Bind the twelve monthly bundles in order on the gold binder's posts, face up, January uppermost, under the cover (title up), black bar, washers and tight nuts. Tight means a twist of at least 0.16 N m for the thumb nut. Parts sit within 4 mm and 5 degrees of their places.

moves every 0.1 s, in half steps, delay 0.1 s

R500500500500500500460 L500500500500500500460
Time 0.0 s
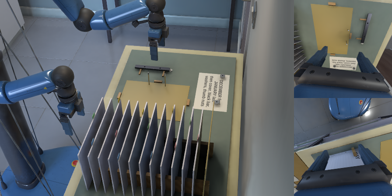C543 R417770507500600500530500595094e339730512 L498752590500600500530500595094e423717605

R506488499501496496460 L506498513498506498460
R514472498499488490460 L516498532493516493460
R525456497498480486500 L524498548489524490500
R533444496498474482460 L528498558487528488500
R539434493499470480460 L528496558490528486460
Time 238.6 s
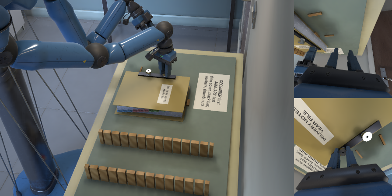C543 R504786595499600500427499568023e439723550 L494773649555576466552500585031e410769623

R502500500500520500500
hold
R502500500500504500500
hold
hold
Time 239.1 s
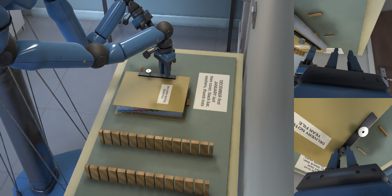C543 R504787595499600500439499579023e439723550 L494773649555576466552500585031e410769623

R500500498500502500513
hold
hold
hold
hold
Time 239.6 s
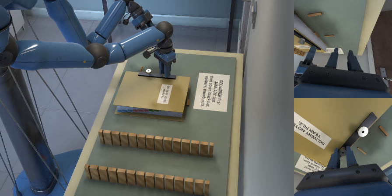C543 R504786595499600500439499579023e439723550 L494773649555576466552500585031e410769623

hold
R500498502500494500500
R500490502500460498500
R500480502500424498500
R496478501500408498500
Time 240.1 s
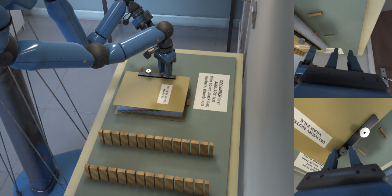C543 R504785595500600500425500566036e439724550 L495773649555576466552500585031e410769623

R492480501500404500500
R486484502500402500500
R479484505500402500500
R471490506500402500500
R465492507500400500500
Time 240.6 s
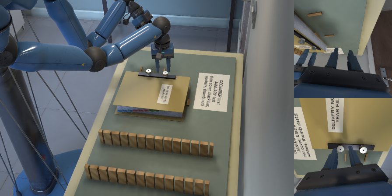C543 R501781596500600500401500489036e436727549 L495773649555576466552500585031e410769623

R461496507500398500500
R460498509500398500500
R462500509498400500500
R465502507498400500500
R471502506500400500500
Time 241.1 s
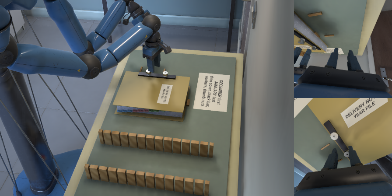C543 R491780598500600500452500412036e429735549 L495773649555576466552500585031e410769623

R479504503500402500500
R488506502500402502500
R492506501500408502500
R496510501500444500500
R498518500
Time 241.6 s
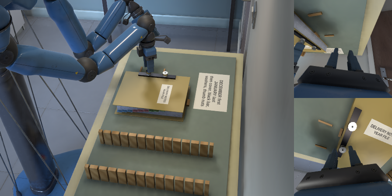C543 R486781599500600500541500409036e426739549 L495773649555576466552500585031e410769623

R498520500500498500500
R498520500500500500464
R500514500
hold
R500500500
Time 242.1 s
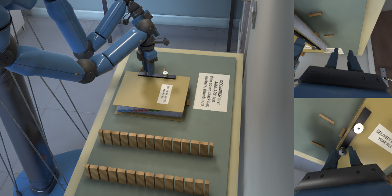C543 R486786599500600500548500412036e425740548 L495773649555576466552500585031e410769623

hold
hold
hold
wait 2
R500500498500546500500
R500500498500592500500
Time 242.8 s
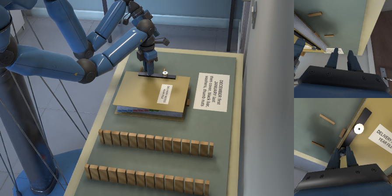C543 R486786599500600500544500410022e425740548 L495773649555576466552500585031e410769623

R500500498500608500500
R500500500500610500500
R500500500500610500500
R500500500500610500500
R500500500500610500500
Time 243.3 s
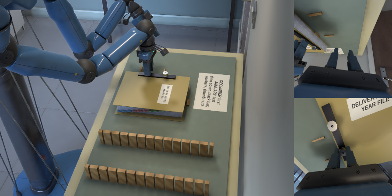C543 R486786599500600500446500416022e425740548 L494773649555576466552500585031e410769623

R500500500500610500500
R500500500500608500500
R500500500500608500500
R502500502500610500500
R502500502500610500500
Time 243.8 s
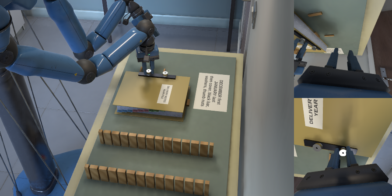C543 R485786599500600500400500493022e425740548 L494773649555576466552500585031e410769623

R502500502500610500500
R502500500500610500500
R502500500500610500500
R504500501500610500500
R504500501500610500500
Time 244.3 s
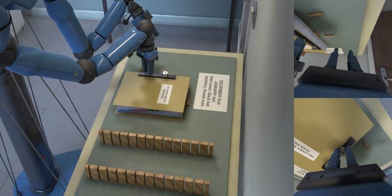C543 R485786599500600500444500583022e425740548 L494773649555576466552500585031e410769623

R504500501500610500500
R504500501500610500500
R504500499500610500500
R504500499500610500500
R504500499500610500500
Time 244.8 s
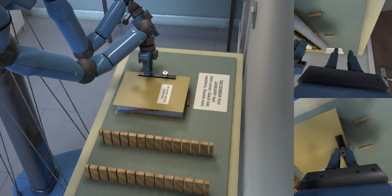C543 R485786599500600500552500585022e425740548 L494773649555576466552500585031e410769623

R504500499500610500500
R502500498500610500500
R502500498500610500500
R503500496500610500500
R503500496500608500500
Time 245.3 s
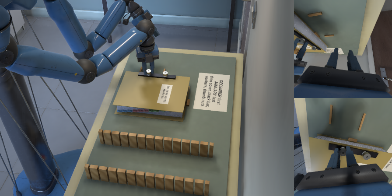C543 R485786599500600500600500508022e425740548 L494773649555576466552500585031e410769623

R503500496500602500510
R500500498500570500509
R500500498500526500500
R500500498500466500500
R500500498500414500500
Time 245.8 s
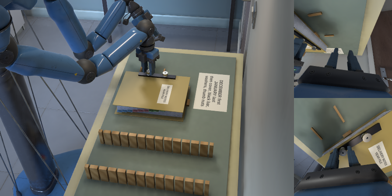C543 R486786599500600500581500441032e425740548 L495773649555576466552500585031e410769623

R500500500500392500500
R500498500500390500500
R500498500500390500500
R498500500500392500500
R498500500500392500500
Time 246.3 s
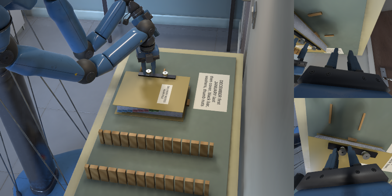C543 R486786599500600500595500530031e425740548 L495773649555576466552500585031e410769623

R500500500500390500500
R500498500500390500500
R500498500500390500500
R500500500500390500500
R500500500500390500500
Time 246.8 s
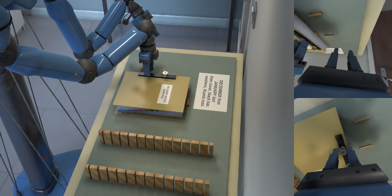C543 R486786599500600500512500599031e425740548 L495773649555576466552500585031e410769623

R500500500500390500500
R498500500500392500500
R498500500500392500500
R500500500500390500500
R500498500500390500500
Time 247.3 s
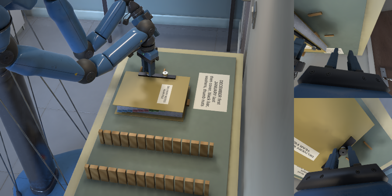C543 R486786599500600500428500569031e425740548 L495773649555576466552500585031e410769623

R500498500500390498500
R500500500500390498500
R498500500500390500500
R500500500500390500500
R500500498500390500500
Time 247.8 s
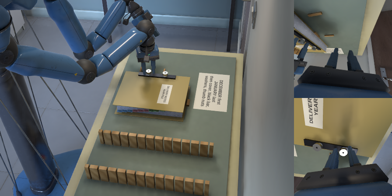C543 R486786599500600500404500472031e425740548 L495773649555576466552500585031e410769623

R500498498500392500500
R500498500500392500500
R500500500500390500500
R498500500500390500500
R500500500500390500500
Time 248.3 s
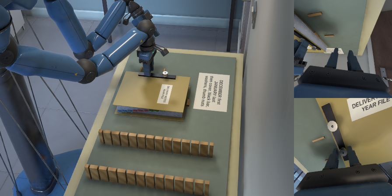C543 R486786599500600500475500403031e425740548 L495773649555576466552500585031e410769623

R500500500500396500468
R500498500500430498500
R498498500500468500500
R498500500500490500500
hold
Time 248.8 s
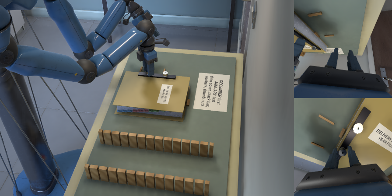C543 R486786599500600500548500412025e425740548 L495773649555576466552500585031e410769623

hold
hold
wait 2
R502500500500546500500
R502500500500592500500
R502500498500608500500
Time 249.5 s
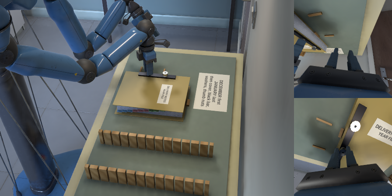C543 R485786599500600500526500404022e425740548 L494773649555576466552500585031e410769623

R500500498500610500500
R500500500500610500500
R500500500500610500500
R502500500500610500500
R502500500500610500500
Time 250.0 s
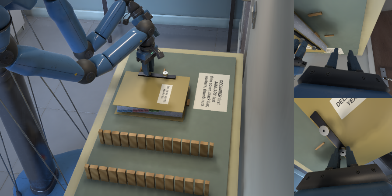C543 R485786599500600500430500428022e425740548 L494773649555576466552500585031e410769623

R502500500500610500500
R502500500500610500500
R502500500500610500500
R502500500500610500500
R502500500500610500500
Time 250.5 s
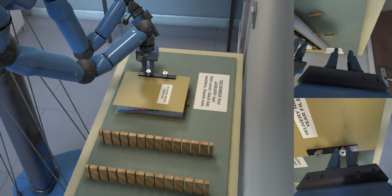C543 R485786599500600500403500524022e425740548 L494773649555576466552500585031e410769623

R502500500500610500500
R502500500500608500500
R502500500500608500500
R502500500500610500500
R502500500500610500500
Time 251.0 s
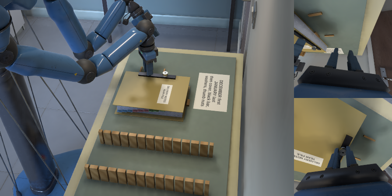C543 R485786599500600500472500596022e425740548 L494773649555576466552500585031e410769623

R502500500500610500500
R502500498500610500500
R502500498500610500500
R502500498500610500500
R502500498500610500500
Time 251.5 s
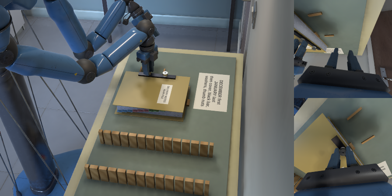C543 R485786599500600500576500565022e425740548 L494773649555576466552500585031e410769623

R502500498500610500500
R502500498500610500500
R502500498500610500500
R502500498500610500500
R502500498500602500510
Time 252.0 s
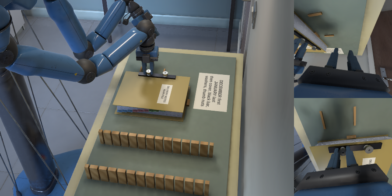C543 R485786599500600500597500478022e425740548 L494773649555576466552500585031e410769623

R502500498500568500500
hold
R500500500500466500500
R498500500500414500500
R498500500500394500500
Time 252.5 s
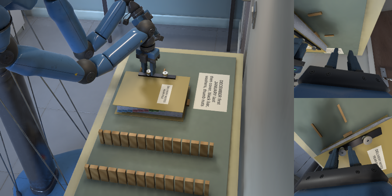C543 R486786599500600500591500459032e425740548 L495773649555577466552500585031e410769623

R500498500500390500500
R500498500500390500500
R500500500500390500500
R500500500500390500500
R498500500500390500500
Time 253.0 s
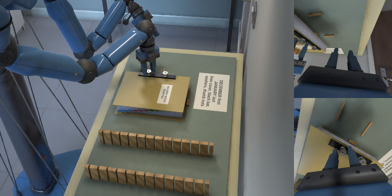C543 R486786599500600500582500558032e425740548 L495773649555576466552500585031e410769623

R498500500500392500500
R500500500500392500500
R500498500500390500500
R500498500500390500500
R500500500500390500500
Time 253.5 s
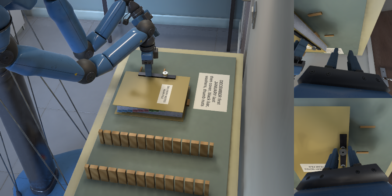C543 R486786599500600500492500600032e425740548 L495773649555576466552500585031e410769623

R500500500500390500500
R500500500500392500500
R500500500500392500500
R498498500500390500500
R498498500500390500500
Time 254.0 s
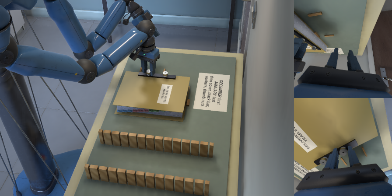C543 R486786599500600500406500534032e425740548 L495773649555576466552500585031e410769623

R500500500500390500500
R500500500500390500500
R500500500500390498500
R500500500500390498500
R498500500500390500500
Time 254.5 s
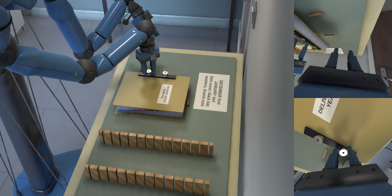C543 R486786599500600500417500444032e425740548 L495773649555576466552500585031e410769623

R500498500500392500500
R500498498500392500500
R500500498500390500500
R500500500500390500500
R500500500500398500468
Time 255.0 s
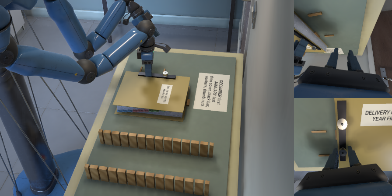C543 R486786599500600500517500401032e425740548 L495773649555576466552500585031e410769623

R500498500500430500500
R498500500500468500500
R498500500500490500500
hold
hold
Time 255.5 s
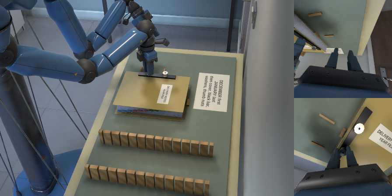C543 R486786599500600500548500412023e425740548 L495773649555576466552500585031e410769623

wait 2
R500498498500546500500
R500498498500592500500
R500498498500608500500
R500498500500610500500
R500498500500610500500
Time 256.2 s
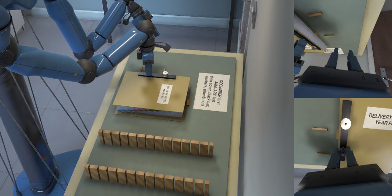C543 R486786599500600500496500400023e425740548 L495773649555576466552500585031e410769623

R500498500500604500500
R500498500500578500500
R500498500500552500500
R500498500500540500500
R500498500500536500500
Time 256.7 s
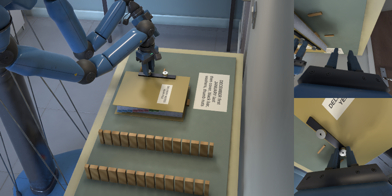C543 R485786599500600500424500435023e425740548 L495773649555576466552500585031e410769623

R502498500500534500500
R502498500500540500500
R502498500500568500500
R502498500500590500500
R502498500500576500500
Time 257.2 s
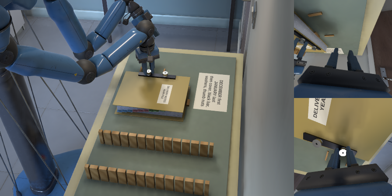C543 R485786599500600500403500474023e425740548 L494773649555576466552500585031e410769623

R502498500500550500500
R502498500500538500500
R502498500500536500500
R502498500500536500500
R502498500500542500500
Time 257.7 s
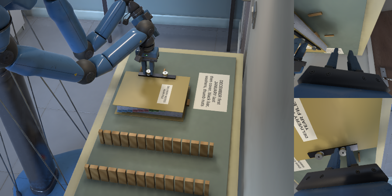C543 R485786599500600500403500526023e425740548 L494773649555576466552500585031e410769623

R502498500500566500500
R502498500500594500500
R502498500500606500500
R502498500500610500500
R502498500500610500500
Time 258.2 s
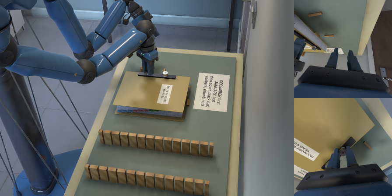C543 R485786599500600500443500582023e425740548 L494773649555576466552500585031e410769623

R502498500500610500500
R502498500500610500500
R502498498500610500500
R502498498500610500500
R502498498500604500500
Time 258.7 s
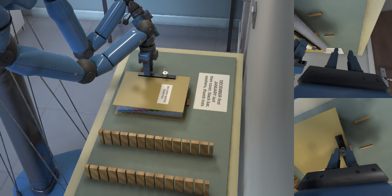C543 R485786599500600500543500590023e425740548 L494773649555576466552500585031e410769623

R502498498500578500500
R502498498500552500500
R502498498500540500500
R502498498500536500500
R502498498500536500500
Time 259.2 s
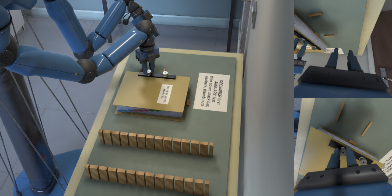C543 R485786599500600500591500540023e425740548 L494773649555576466552500585031e410769623

R502498498500542500500
R502498498500566500500
R502498498500594500500
R502498498500606500500
R502498498500602500510
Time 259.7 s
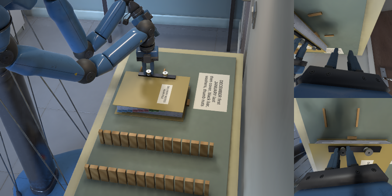C543 R485786599500600500599500488023e425740548 L494773649555576466552500585031e410769623

R500498498500570500509
R500498498500526500500
R500498498500466500500
R500498498500414500500
R500500500500392500500
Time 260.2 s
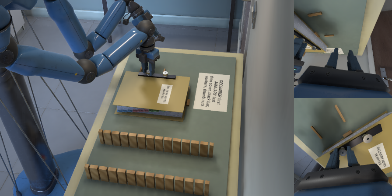C543 R486786599500600500587500450033e425740548 L495773649555576466552500585031e410769623

R500502500500396500500
R500500500500422500500
R498500500500448500500
R498500500500460500500
R498500500500464500500
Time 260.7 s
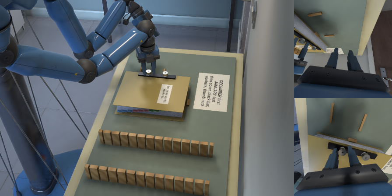C543 R486786599500600500596500528032e425740548 L495773649555576466552500585031e410769623

R500498500500464500500
R500500500500460500500
R500500500500434500500
R500500500500412500500
R500498500500424500500
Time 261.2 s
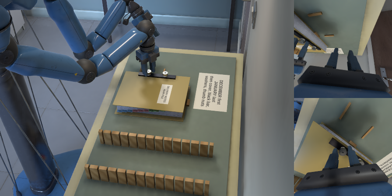C543 R486787599500600500575500567032e425740548 L495773649555576466552500585031e410769623

R500498500500448500500
R500500500500462500500
R498500500500464500500
R498500500500464500500
R500500500500460500500
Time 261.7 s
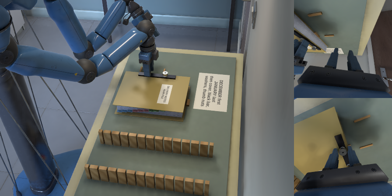C543 R486786599500600500531500595032e425740548 L495773649555576466552500585031e410769623

R500498498500434500500
R500498498500406500500
R500500500500392500500
R500500500500390500500
R500498500500392500500
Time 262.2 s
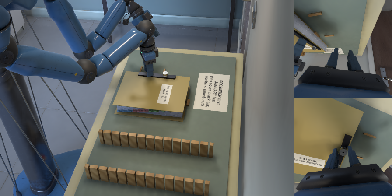C543 R486787599500600500461500592032e425740548 L495773649555576466552500585031e410769623

R500500500500396500500
R500500500500420500500
R498500500500448500500
R498498500500462500500
R500498500500464500500
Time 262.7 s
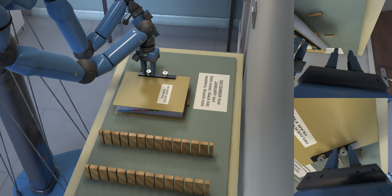C543 R486786599500600500406500535032e425740548 L495773649555576466552500585031e410769623

R500500500500464500500
R500500500500460500500
R500500500500434500500
R500498500500406500500
R500500500500394498500
